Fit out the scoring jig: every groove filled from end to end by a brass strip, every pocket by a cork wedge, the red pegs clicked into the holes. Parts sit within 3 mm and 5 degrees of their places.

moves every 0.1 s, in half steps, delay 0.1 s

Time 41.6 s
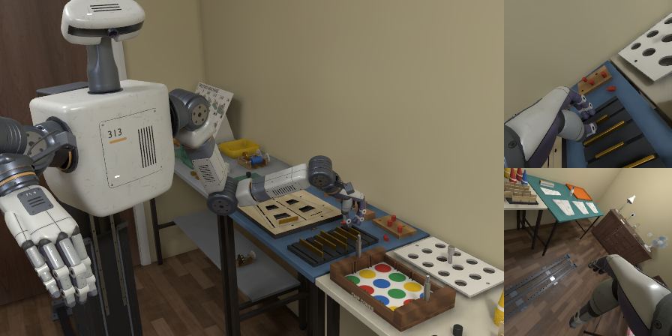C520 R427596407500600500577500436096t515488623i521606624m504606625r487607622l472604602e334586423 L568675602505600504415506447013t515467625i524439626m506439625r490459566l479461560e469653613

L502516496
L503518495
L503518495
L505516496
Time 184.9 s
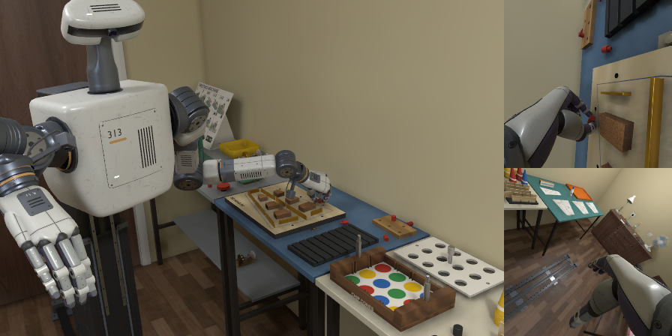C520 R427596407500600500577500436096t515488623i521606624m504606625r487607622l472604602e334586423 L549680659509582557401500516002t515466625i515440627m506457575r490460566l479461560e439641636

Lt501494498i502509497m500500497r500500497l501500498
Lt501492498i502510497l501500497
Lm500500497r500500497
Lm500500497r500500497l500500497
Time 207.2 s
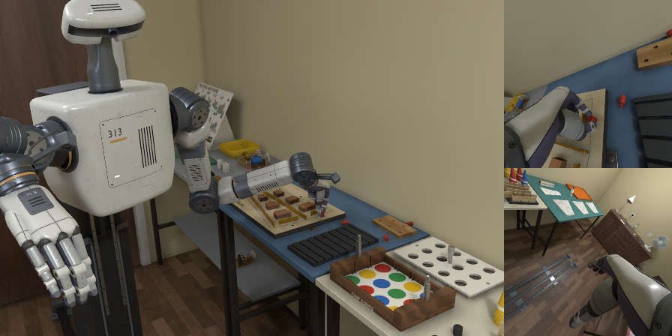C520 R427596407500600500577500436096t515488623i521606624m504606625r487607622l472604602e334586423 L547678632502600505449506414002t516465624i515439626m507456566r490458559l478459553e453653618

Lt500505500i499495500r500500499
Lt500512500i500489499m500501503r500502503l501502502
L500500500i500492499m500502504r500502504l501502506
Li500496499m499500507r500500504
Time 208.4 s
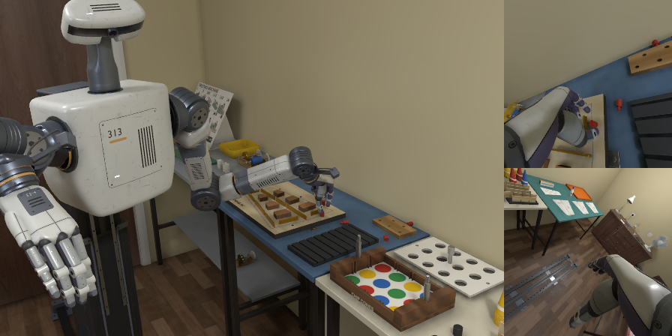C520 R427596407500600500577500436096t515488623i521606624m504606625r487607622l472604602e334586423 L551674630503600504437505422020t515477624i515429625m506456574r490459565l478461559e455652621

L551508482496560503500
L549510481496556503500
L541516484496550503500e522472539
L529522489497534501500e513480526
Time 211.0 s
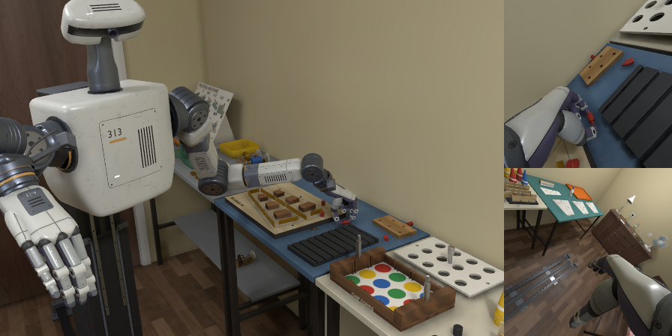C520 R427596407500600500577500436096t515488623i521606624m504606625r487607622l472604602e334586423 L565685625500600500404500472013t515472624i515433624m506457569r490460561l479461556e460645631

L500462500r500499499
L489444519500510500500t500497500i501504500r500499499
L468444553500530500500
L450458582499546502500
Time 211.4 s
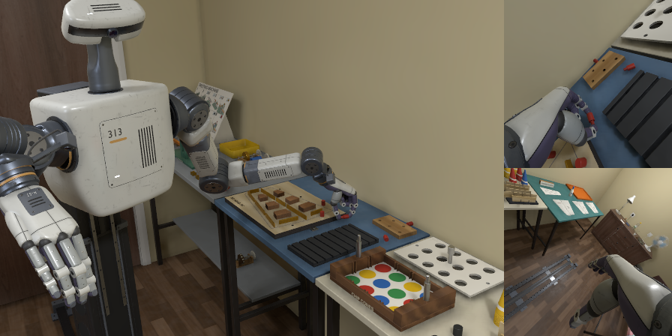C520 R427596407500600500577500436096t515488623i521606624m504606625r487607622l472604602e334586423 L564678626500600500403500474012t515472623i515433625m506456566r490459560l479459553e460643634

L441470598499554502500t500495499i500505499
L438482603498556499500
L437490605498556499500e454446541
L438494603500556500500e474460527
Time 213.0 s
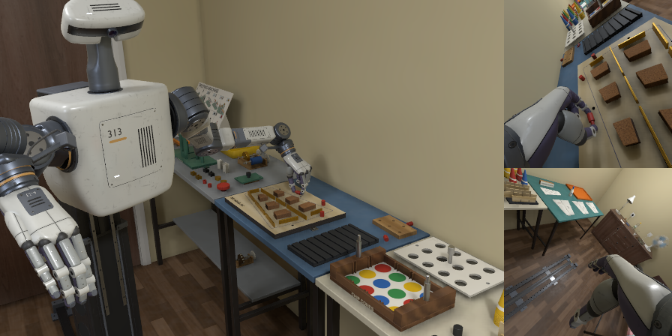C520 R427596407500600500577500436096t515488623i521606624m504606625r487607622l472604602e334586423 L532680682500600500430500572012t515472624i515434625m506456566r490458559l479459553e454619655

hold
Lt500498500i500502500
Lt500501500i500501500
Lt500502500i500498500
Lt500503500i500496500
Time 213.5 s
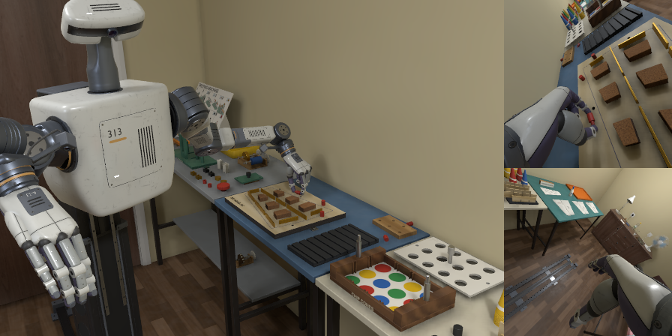C520 R427596407500600500577500436096t515488623i521606624m504606625r487607622l472604602e334586423 L532680682500600500430500572013t515473624i515433625m506456566r490458559l479459553e454619655

hold
hold
hold
Li500498500
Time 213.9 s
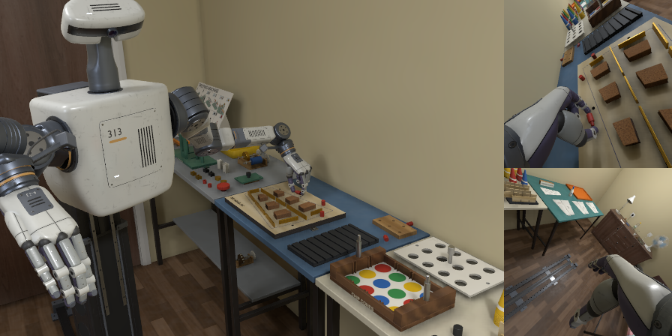C520 R427596407500600500577500436096t515488623i521606624m504606625r487607622l472604602e334586423 L532680682500600500430500572017t515475624i515431625m506456566r490458559l479459553e454619655

L501488498i500498500
L501468498501498498500
L501464498506484494500t500501500m500501503r500500502l500500502
L500478496516462488500t500502500m500501505r500500503l500501504
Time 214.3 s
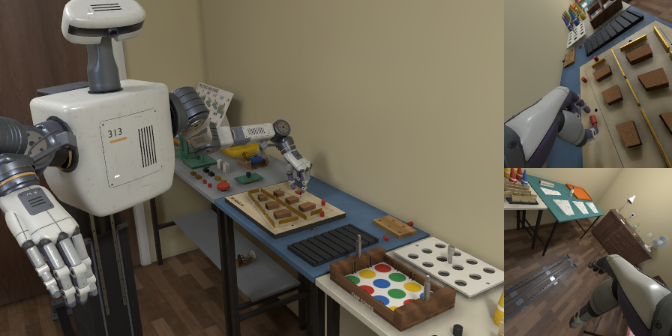C520 R427596408500600500577500436096t515488623i521606624m504606625r487607622l472604602e334586423 L532677682500600500430500571018t515475624i515429625m506456566r490458559l479459553e452619655

L500494491522448485500m500500506r500500504
L502498488525442484500l500501504e423548457
L507500488526442487500m500500502r500500502e444550453
L509500489528442490500m500500502r500500502e459546454
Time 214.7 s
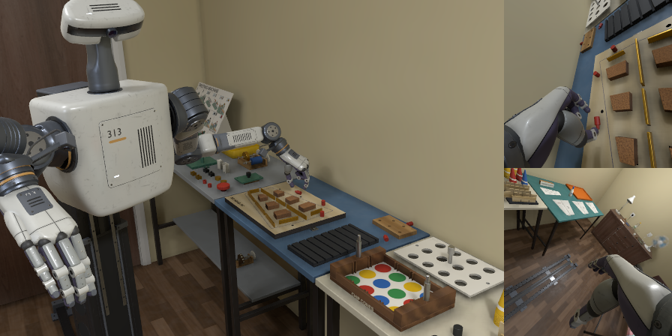C520 R426596407500600500577500436096t515488623i521606624m504606625r487607622l472604602e334586423 L532674681507598518408500539020t515477624i515428625m506456572r490459563l478461558e437625650

L509500489528442495500l501500501e480546454
L509502489529442498500r500501501e504558447
L510502490531440501500r500501501
L511504492530442503500
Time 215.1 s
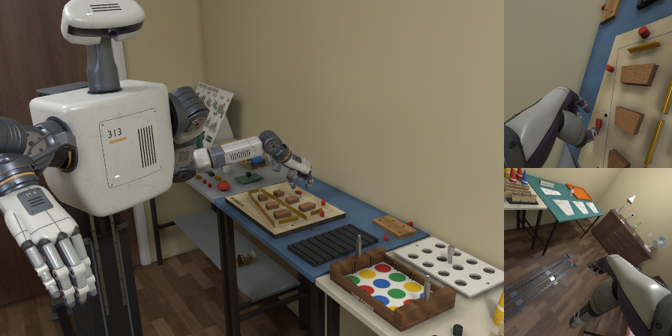C520 R427596407500600500577500436096t515488623i521606624m504606625r487607622l472604602e334586423 L534674679498592540400500497020t515477624i515428625m506456574r490459565l479461559e432636640

L513504493530442508500
L510506494530440512500
L512504495528440515500
L512506495525444516500
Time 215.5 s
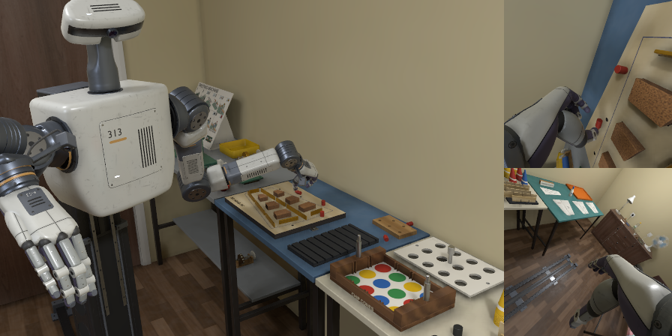C520 R427596407500600500577500436096t515488623i521606624m504606625r487607622l472604602e334586423 L535675678478582552408500460020t515477624i515428625m506456574r490460566l479461559e444647628

L509510496519454515500
L505516498512470511500
L502514501505484507500
L499508502503494504500
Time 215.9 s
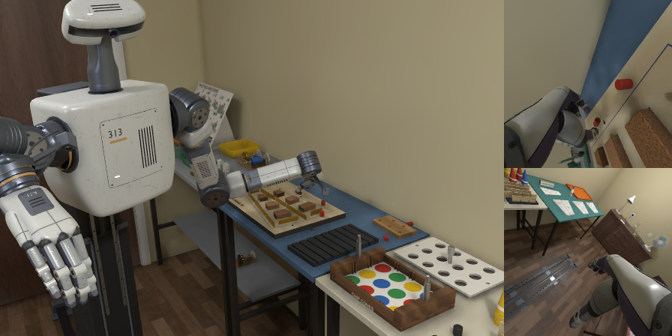C520 R427596407500600500577500436096t515488623i521606624m504606625r487607622l472604602e334586423 L537677677453572551427500432020t515477624i515428625m506456574r490460566l479461559e460650622

hold
hold
hold
L495506504t500496500i500504500
L492510510500502500500
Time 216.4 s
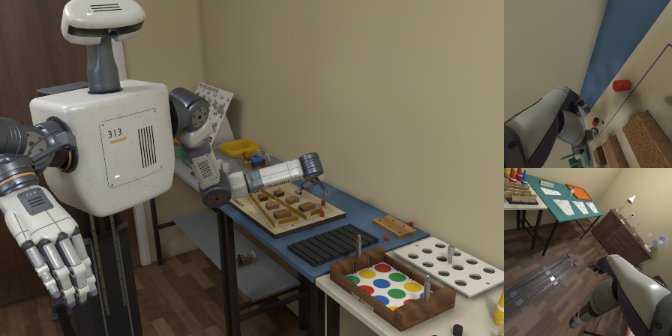C520 R427596407500600500577500436096t515488623i521606624m504606625r487607622l472604602e334586423 L536677677451571551427500431020t515477624i515428625m506456574r490460566l479461559e461650622

L489514512t500496500i500504500
L489516512t500497500i500504500
L491514509
L494510506t500495499i500505499m500500497r500500497l500500498
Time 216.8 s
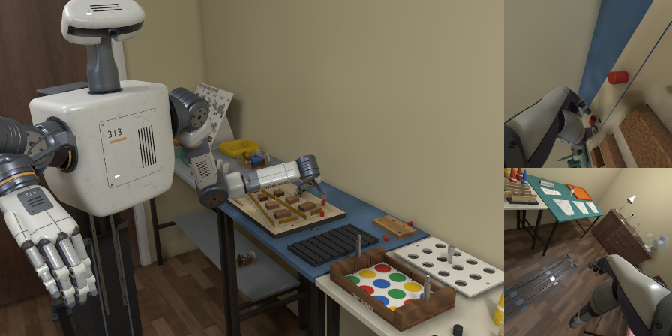C520 R427596407500600500577500436096t515488623i521606624m504606625r487607622l472604602e334586423 L534680680452571552427500432013t515473624i515433625m506456574r490460566l479461559e459651622

Lt500499500i500501500m499500500r499500500l500501500
L499502502t501496499i501505499m500500498r500500499l500500499
L499502502t501497499m500500497r500499498l500500498
Lr500500497
Lt500498500m500500497r500500497l501500497
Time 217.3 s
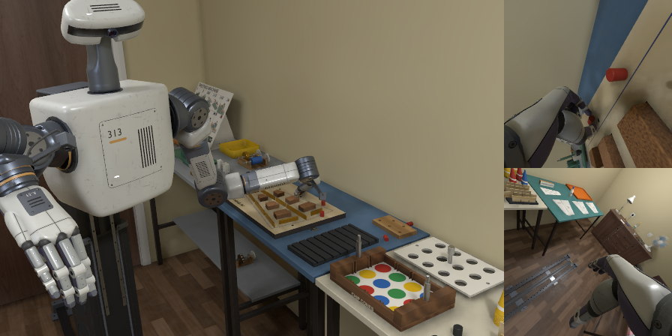C520 R427596407500600500577500436096t515488623i521606624m504606625r487607622l472604602e334586423 L534681680452571552427500432007t515469623i516437625m506456572r490459564l479461558e458651622

Lm500500497r500500497l501499498
Lt500499500m500500497l501499498
Lt500499500i500503500r500499498l500499498
Lt500498500
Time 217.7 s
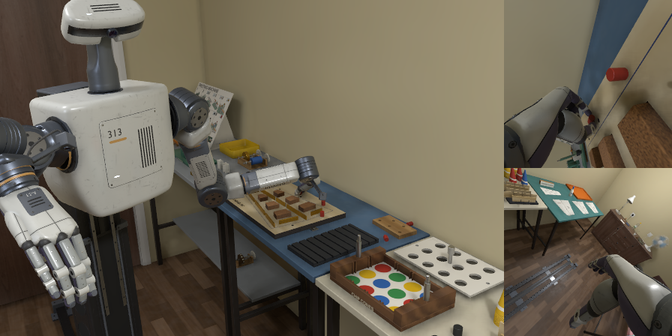C520 R427596407500600500577500436096t515488623i521606624m504606625r487607622l472604602e334586423 L534681680452571552427500432005t515467623i516438624m506456568r490459560l479460555e458651623

hold
L498500499498500499500t500498500i500504499
L497492501490498492500t500497500
L496484503480496482500t500498500
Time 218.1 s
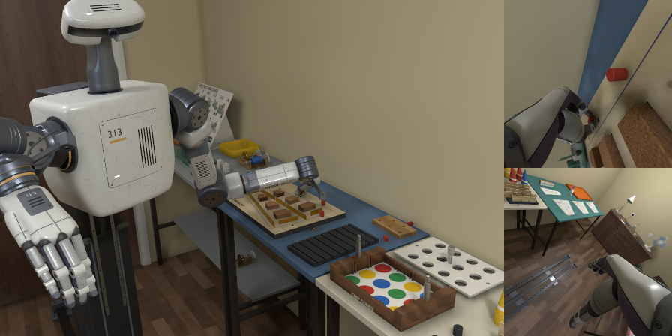C520 R427596407500600500577500436096t515488623i521606624m504606625r487607622l472604602e334586423 L534681680452571552427500432003t515466623i516439625m506456566r490459559l479460554e458651622

L495484504469494469500i500502500
L492488502462490461500m500500501r500500501l500500501
L491490504460488457500
L491492504461490455500t500497499i500503499
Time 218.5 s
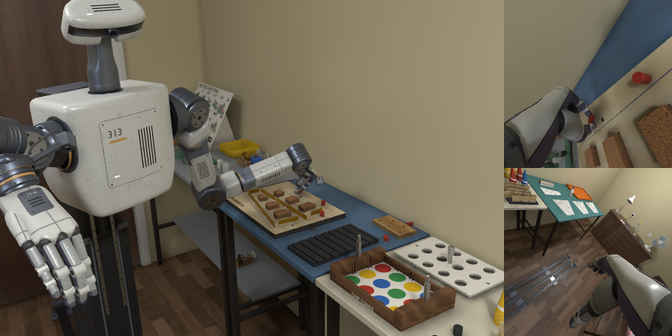C520 R427596407500600500577500436096t515488623i521606624m504606625r487607622l472604602e334586423 L533679680466588533430500428003t515466624i516440625m506456567r490459559l479460554e456652620

L491496504462490454500
L491498504462488454500m500500501
L489498503462488454500
L489500503464490453500
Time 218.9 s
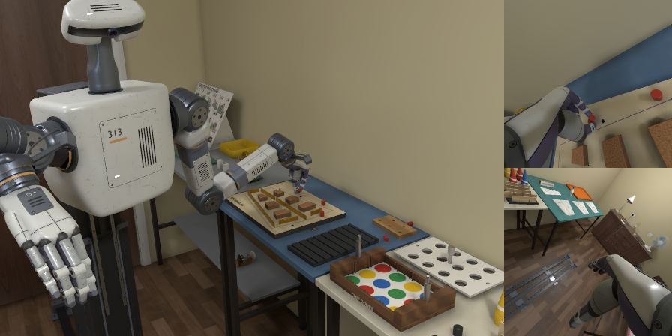C520 R427596407500600500577500436096t515488623i521606624m504606625r487607622l472604602e334586423 L532678680497600503436500423002t515466624i516440625m507456567r490459560l478460555e453654616

L489502503465490451500
L490504501465488451500
L490506501467488452500
L490506501469490453500
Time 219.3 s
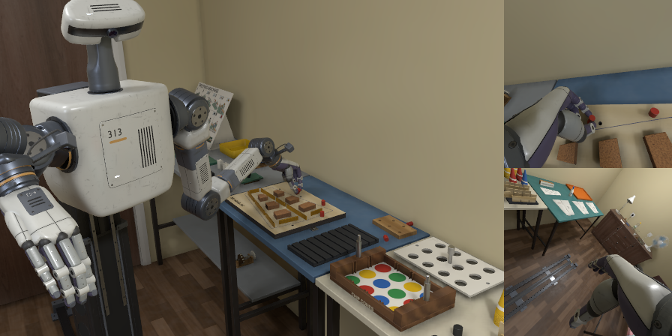C520 R427596407500600500577500436096t515488623i521606624m504606625r487607622l472604602e334586423 L531678679532592478443500418002t515465624i516440625m507457568r490459560l478460555e451657610

L493506501475492459500
L496506500482494470500
L497504501489496483500
L498502499497498494500
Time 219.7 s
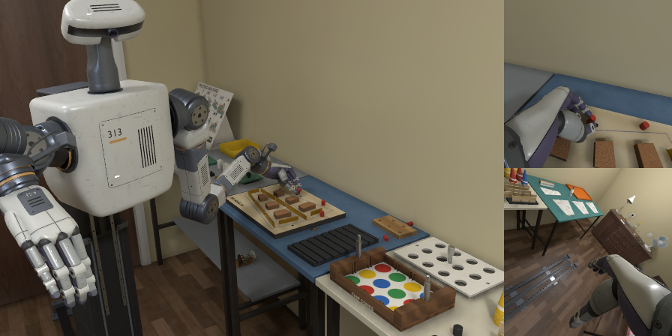C520 R427596407500600500577500436096t515488623i521606624m504606625r487607622l472604602e334586423 L531678679558573465448500414002t515465624i516440625m507457568r490459560l478460555e450658605

hold
hold
hold
hold
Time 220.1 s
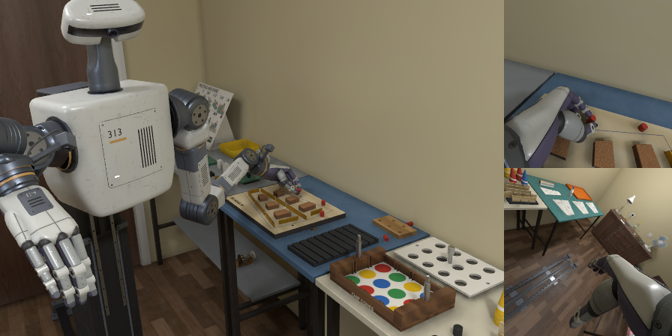C520 R427596407500600500577500436096t515488623i521606624m504606625r487607622l472604602e334586423 L531678679561571464449500414002t515465624i516440625m507457568r490459560l478460555e450658604

hold
L501502498
hold
hold
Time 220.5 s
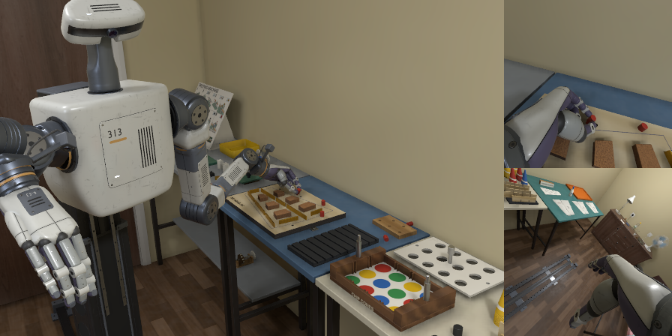C520 R427596407500600500577500436096t515488623i521606624m504606625r487607622l472604602e334586423 L531678679561571464449500414002t515465624i516440625m507457568r490459560l478460555e450658604

hold
L503502504484500507500
L505500507473500512500
L503500506479500509500
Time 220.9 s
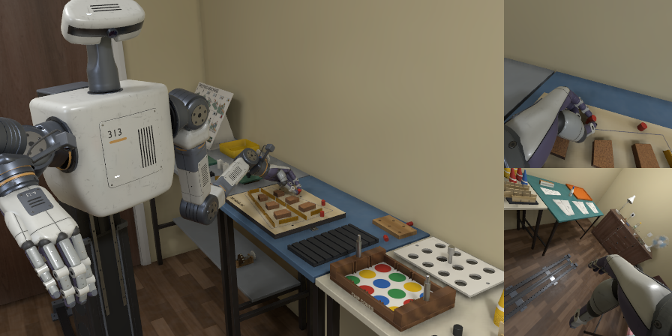C520 R427596407500600500577500436096t515488623i521606624m504606625r487607622l472604602e334586423 L531678679560570461449496414002t515465624i516440625m507457568r490459560l478460555e451658606

L501502503
hold
hold
hold
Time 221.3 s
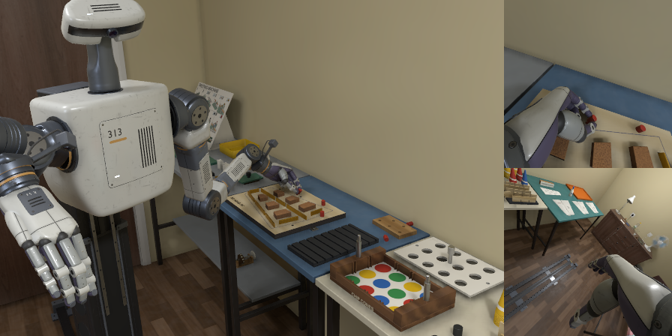C520 R427596408500600500577500436096t515488623i521606624m504606625r487607622l472604602e334586423 L531678679557569455449486415002t515465624i516440625m507457568r490459560l478460555e452657610

hold
hold
hold
L499500502
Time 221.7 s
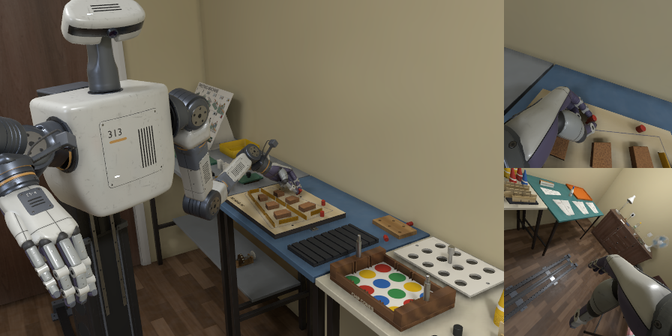C520 R427596407500600500577500436096t515488623i521606624m504606625r487607622l472604602e334586423 L531678679557569455449486415002t515465624i516440625m507457568r490459560l478460555e452657610

L499500502
hold
hold
L501498503489500503500
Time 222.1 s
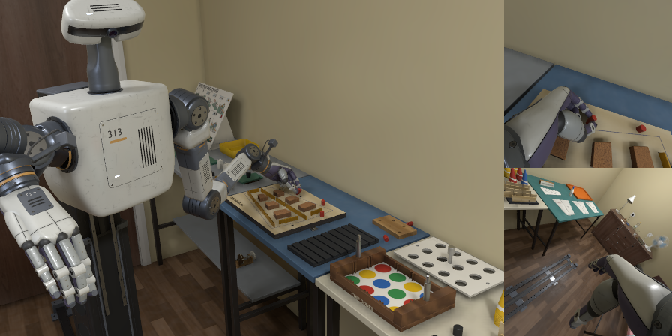C520 R427596407500600500577500436096t515488623i521606624m504606625r487607622l472604602e334586423 L531678679557569455449486415002t515465624i516440625m507457568r490459560l478460555e452657610

L502498505482500508500
L502498505485500506500
L502500501
hold
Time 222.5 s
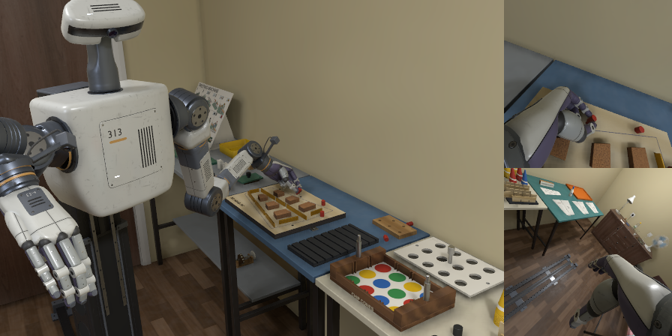C520 R427596407500600500577500436096t515488623i521606624m504606625r487607622l472604602e334586423 L531678680554567449450477416002t515465624i516440625m507457568r490459560l478460555e453655614

hold
hold
hold
Li500502500
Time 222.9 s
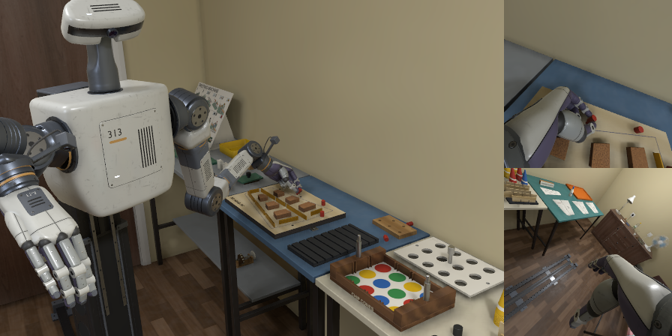C520 R427596407500600500577500436096t515488623i521606624m504606625r487607622l472604602e334586423 L531678680554566449450477417002t515465624i516440625m507457568r490459560l478460555e453655614

Lt500499500i500501500
Lt500501500i500499500
Lt500503500i500497500
Lt500503500
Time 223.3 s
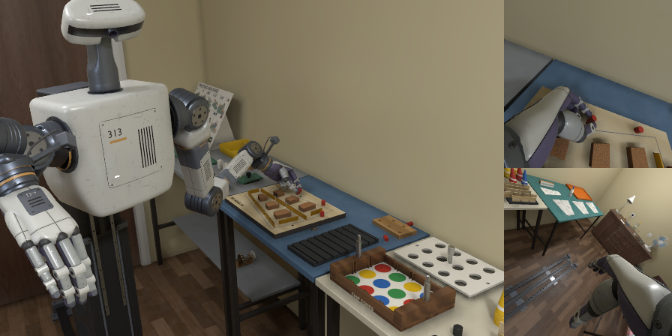C520 R427596407500600500577500436096t515488623i521606624m504606625r487607622l472604602e334586423 L531678680554566449450477417003t515466624i516439625m507457568r490459560l478460555e453655614

Lt500503500
Lt500503500m500500502r500500502l500500502
Lt500503501i499498500r500500503l501502503
L500500500501500503500m500499503
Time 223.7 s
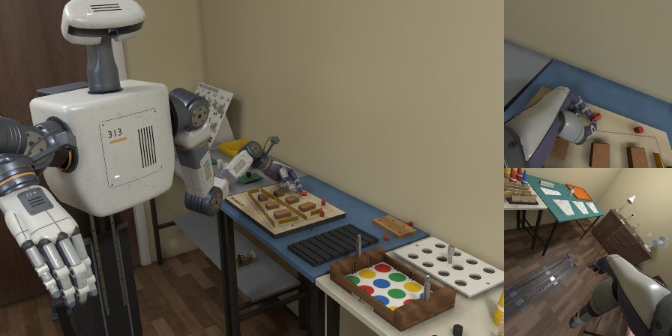C520 R427596407500600500577500436096t515488623i521606624m504606625r487607622l472604602e334586423 L531678680554566449450477417008t515470624i516437625m507457569r490459561l478460556e453655614

L500498500510502508500m500500502r500500502l501501503
L504494497521506516500m500500502r500500502
L506490497533508527500m500500502
L510488494541508537500m500500502r500500502l500500501
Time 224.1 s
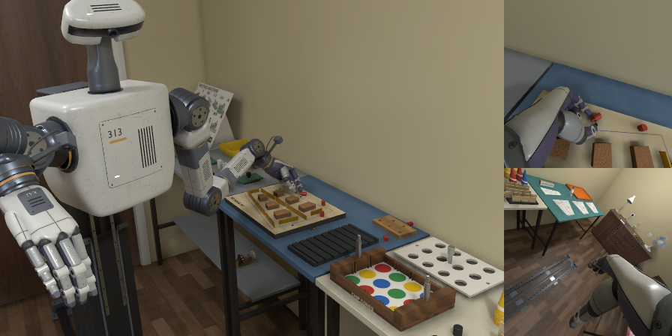C520 R427596407500600500577500436096t515488623i521606624m504606625r487607622l472604602e334586423 L531678680547576455450481416011t515471625i515435625m507456572r490459564l479461559e452655614

L511490492547506540500m499500502r500501501
L512492491547506540500
L511494492545504539500
L508496493541502537500m500500501
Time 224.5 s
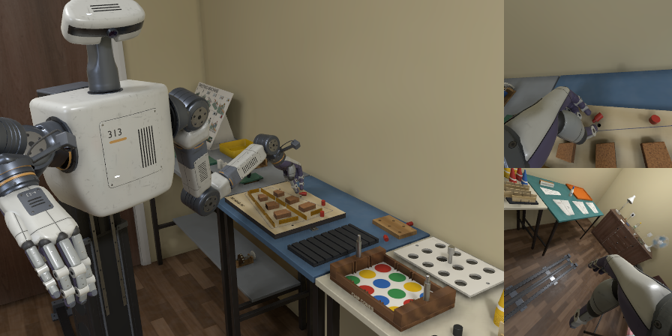C520 R427596407500600500577500436096t515488623i521606624m504606625r487607622l472604602e334586423 L533676679521596483449496414011t515471625i515435625m506457574r490460566l479461560e450655615

L506498494533500527500
L505498496523498517500
L504498497511500509500
hold
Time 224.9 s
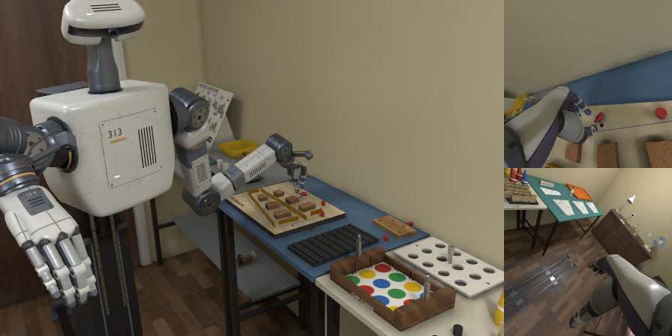C520 R427596407500600500577500436096t515488623i521606624m504606625r487607622l472604602e334586423 L533676679503600504449506414010t515471625i515435625m506457574r490460566l479461560e451654616

hold
hold
L505494498503494511500
L514488496508488523500
L524490493515484536500
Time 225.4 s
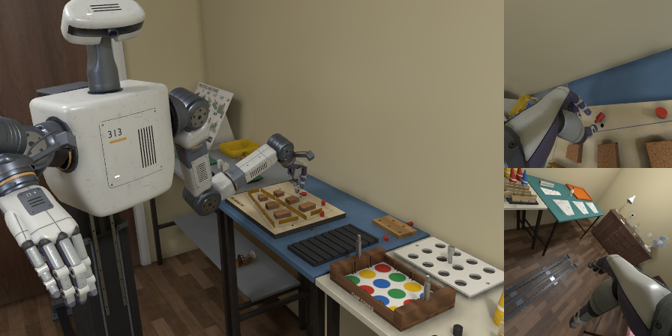C520 R427596407500600500577500436096t515488623i521606624m504606625r487607622l472604602e334586423 L533676679500600506450505414010t515471625i515435625m506457574r490460566l479461560e452654616

L528496490518480546500
L530500491519478549500
L529502493516478550500
L526504494512480548500
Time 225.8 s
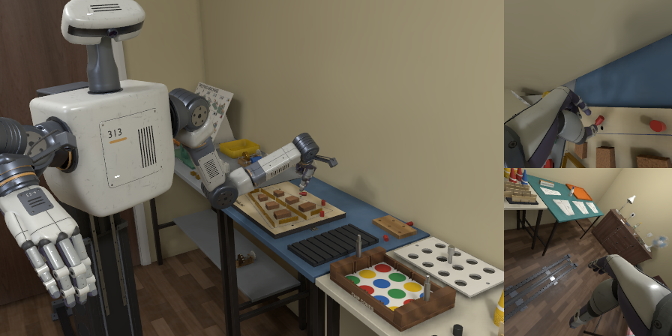C520 R427596407500600500577500436096t515488623i521606624m504606625r487607622l472604602e334586423 L538674677469594515461502408010t515471625i515435625m506457574r490460566l479461560e467650620

L525504496510484544500
L518512496506490531500
L508518498505494516500
L501514498
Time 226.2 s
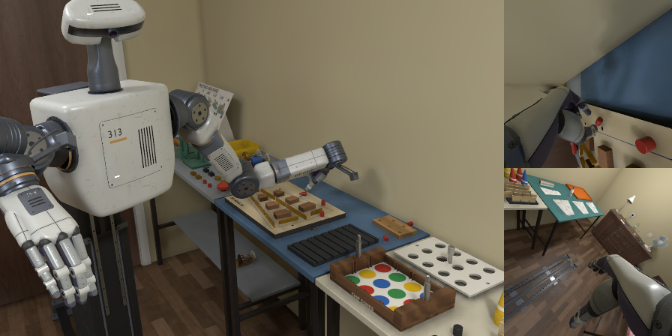C520 R427596407500600500577500436096t515488623i521606624m504606625r487607622l472604602e334586423 L542675677440578517472500404010t515471625i515435625m506457574r490460566l479461560e484643622

hold
hold
L498506499498498499500
L496512500
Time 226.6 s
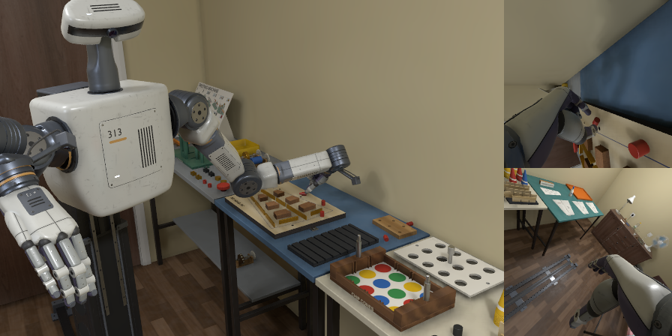C520 R427596407500600500577500436096t515488623i521606624m504606625r487607622l472604602e334586423 L542677676438577517473500404010t515471625i515435625m506457574r490460566l479461560e485643622

L490516501
L486516504
L489514503
L492510502
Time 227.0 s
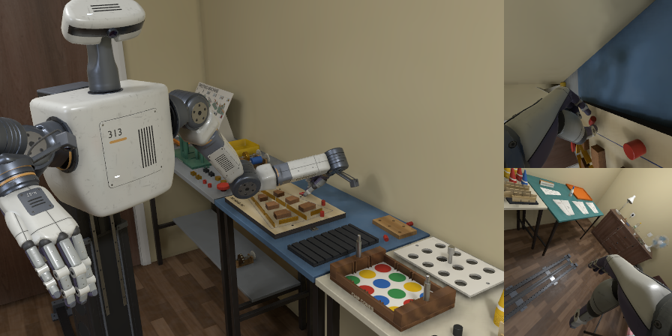C520 R427596407500600500577500436096t515488623i521606624m504606625r487607622l472604602e334586423 L540680677438577516474500403010t515471625i515435625m506457574r490460566l479461560e484644621

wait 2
Li500501500
Lt501500500
Lt501494500i501505500
hold
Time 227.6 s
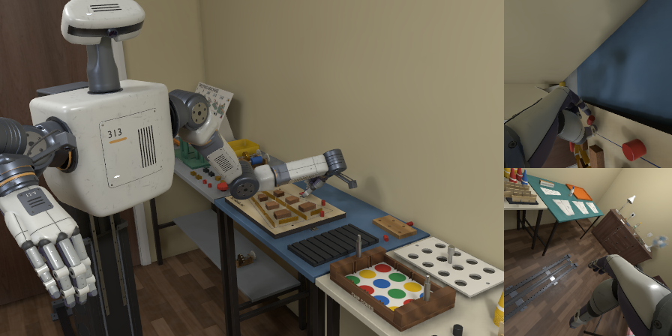C520 R427596407500600500577500436096t515488623i521606624m504606625r487607622l472604602e334586423 L539681677438577516474500403010t514471625i515435625m506457574r490460566l479461560e483644621

Li501506500
Lt500495500i500506500
Lt500495500i501506500
Lt500497500i500504500
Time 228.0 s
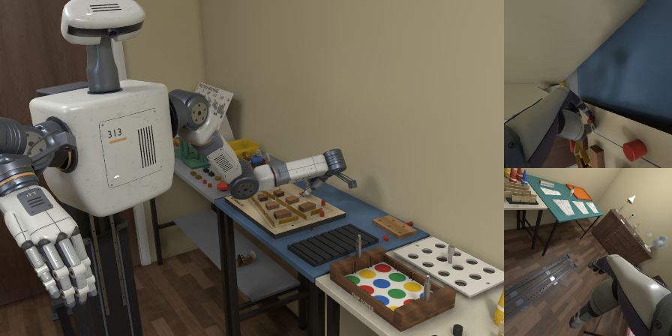C520 R427596407500600500577500436096t515488623i521606624m504606625r487607622l472604602e334586423 L539680677438577516474500403003t515466625i515438626m506457574r490460566l479461560e483644621

L498504499t501496498i501507498m500500499
Lt501493497i502510496m500500497r500500497l500500498
Ll501500497
Lt501490498i502511497m500500497
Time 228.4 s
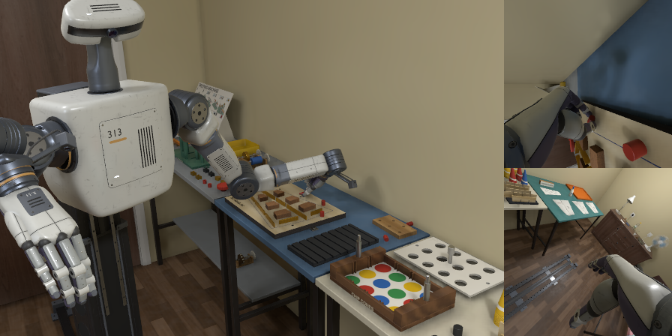C520 R427596407500600500577500436096t515488623i521606624m504606625r487607622l472604602e334586423 L539680677438577516474500403001t515465624i515440626m506456573r491460565l479461559e483644621

L498502499m500500497r500500497l501499497
L498490499497500494500t501491498m500500497
L496480498495502484500t501491497m500500497r499500497l500500498
L494478499490506465500t501493498i501507498m500500497r499499498l500500498
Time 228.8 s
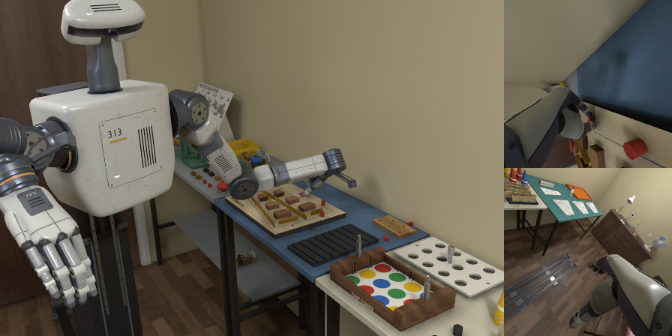C520 R427596407500600500577500436096t515488623i521606624m504606625r487607622l472604602e334586423 L539680677440578516474500403001t515465625i516441626m506456570r491460561l479461555e482645621

L489486499483510447500l500499499
L487490499481512439500m500500499
L487494499482512437500r500499500
L487496499479510438500m500500501r500500501l500500501
